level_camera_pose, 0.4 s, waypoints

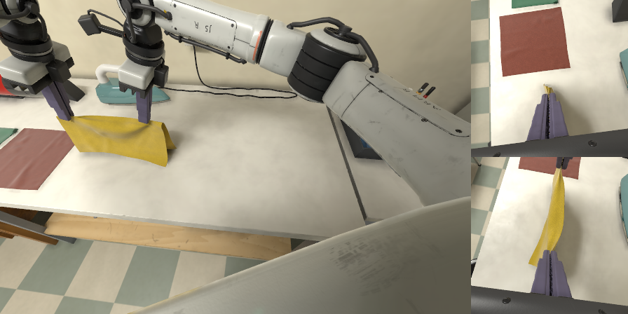R -243 314 379, -38 93 2, 6 0 100, 2. L -462 315 391, -34 94 3, 7 0 100, 2. Base. Head -17 52. Camera 467, 0 79 61, 100 0 0
R439579345462593502506500600002 L385579348466594503507500600002 B500500500 E500500

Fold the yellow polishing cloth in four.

R439574345463593502506500600000 L385574348466594502507500600001 E499500
